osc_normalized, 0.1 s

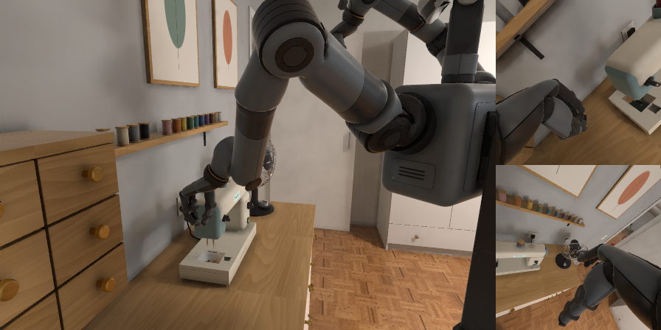R 438 -5 681, 0 0 -100, 100 0 0, 96, tips 17 -13 122, 29 106 124, 6 107 125, -18 107 121. L 422 480 261, 3 3 -100, -82 -57 -5, 13, tips 17 -31 123, 25 -60 125, 6 -60 125, -13 -42 57. Camera -319 765 585, 84 -50 -22, -51 -86 -1

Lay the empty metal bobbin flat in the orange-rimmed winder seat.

[0.000, 0.000, 0.000, 0.000, 0.000, 0.000, -1.00, 0.000, 0.000, 0.000, 0.000, 0.000, 0.000, 0.000, 0.000, 0.000, 0.000, 0.000, 0.000, 0.042, -0.035, 0.127, 0.003, 0.004, -0.023, 1.00, 0.000, 0.000, 0.000, 0.000, 0.000, 0.000, 0.000, 0.000, 0.000, 0.000, 0.000, 0.000]
